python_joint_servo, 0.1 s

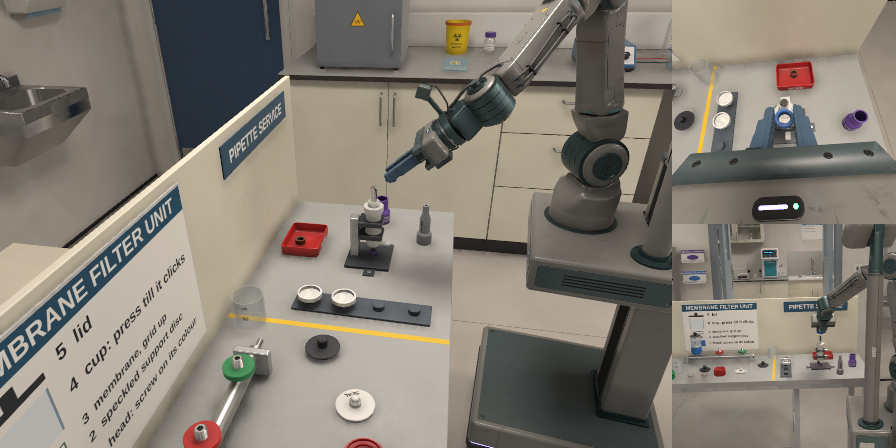R joints -23 7 32 120 -71 39 -81, 460 327 204, 75 10 -66, 13 -99 0, 22. Torso joints 422. Camera 253 1236 612, 30 -82 -49, -95 -33 -3
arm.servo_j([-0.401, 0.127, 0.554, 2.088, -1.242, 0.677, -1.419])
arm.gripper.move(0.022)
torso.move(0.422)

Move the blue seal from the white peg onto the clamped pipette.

arm.servo_j([-0.396, 0.146, 0.547, 2.068, -1.249, 0.672, -1.429])
arm.gripper.move(0.000)
